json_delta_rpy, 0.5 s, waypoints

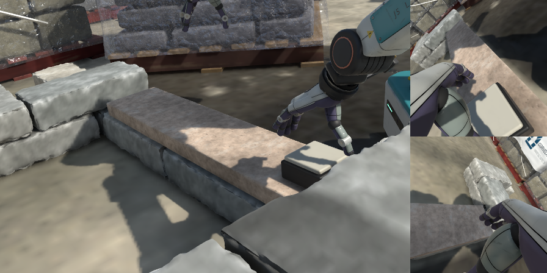R 589 -207 373, 0 0 -100, 100 0 0, 93, tips 15 -10 122, 21 103 119, 4 105 123, -13 105 119, -28 101 98. L 321 224 220, 0 0 -100, -70 72 0, 93, tips 15 23 115, 21 -116 111, 4 -118 115, -12 -119 111, -29 -114 89. Camera 370 986 607, 19 -88 -42, -98 -15 -13

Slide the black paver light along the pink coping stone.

{"left": {"position": {"x": 16.8, "y": -16.8, "z": 73.4}, "thumb": {"thumb_x": -0.2, "thumb_y": 0.0, "thumb_z": 0.0}, "index": {"index_x": 0.0, "index_y": -0.5, "index_z": -0.5}, "middle": {"middle_x": 0.1, "middle_y": -0.1, "middle_z": -0.1}, "ring": {"ring_x": 0.1, "ring_y": 0.9, "ring_z": -0.1}, "little": {"little_x": 0.0, "little_y": 0.4, "little_z": 0.3}}}
